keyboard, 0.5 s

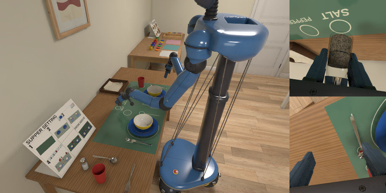R 231 818 1609, -19 97 16, -45 6 -89, 92. L -234 874 1215, -53 72 46, -66 -1 -75, 40. Base. Camera 1719, 0 56 83, 100 1 0

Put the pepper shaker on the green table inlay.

L> a2 f22 w81 e2 x5
